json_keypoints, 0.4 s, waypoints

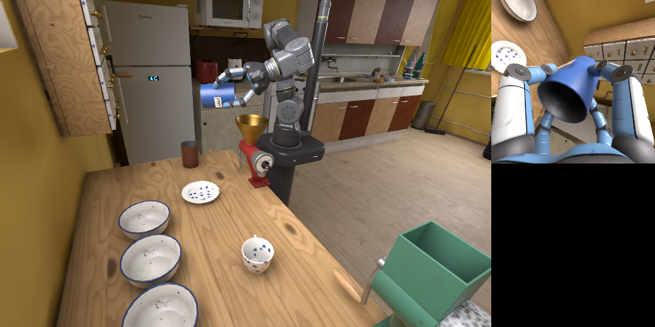R 236 -423 356, -32 -81 -48, -88 7 46, 69, tips 0 -43 146, 41 -1 146, 0 41 146, -41 1 146. Camera 932 -685 532, -78 39 -49, 43 90 5
{"arm": {"points": [274.4, -325.2, 414.1, 274.8, -426.3, 335.7, 196.6, -419.6, 376.7], "thumb": [0.0, -43.5, 146.0], "index": [40.9, -0.6, 146.2], "middle": [-0.3, 41.1, 146.1], "ring": [-40.9, 0.5, 145.9]}}

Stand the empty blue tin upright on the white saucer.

{"arm": {"points": [222.5, -390.8, 418.7, 242.4, -458.5, 314.9, 169.7, -459.5, 327.9], "thumb": [0.0, -27.5, 142.0], "index": [17.0, 0.3, 139.0], "middle": [-0.1, 17.3, 139.1], "ring": [-17.0, -0.3, 138.9]}}
